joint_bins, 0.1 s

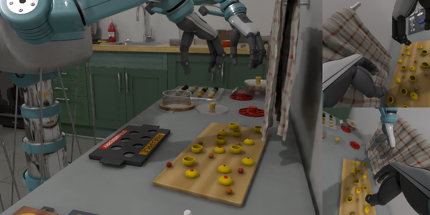R joints 48 11 -39 80 36 -72 -2, 560 -47 238, 0 0 -100, 77 64 0, 51, tips 15 14 124, 21 80 126, 4 80 125. L joints 70 13 -62 44 69 -52 -18, 652 106 238, 0 0 -100, -77 64 0, 51, tips 16 -14 124, 21 -80 126, 4 -80 125. Torso joints 405. Base. Camera 724 -769 346, -33 90 -27, 94 35 -1

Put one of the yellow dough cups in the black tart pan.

127 128 128 130 127 128 128 134 128 128 128 128 128 128 128 128 128 125 128 135 131 121 126 129 133 128 128 128 128 128 128 128 128 128 121 128 128 128
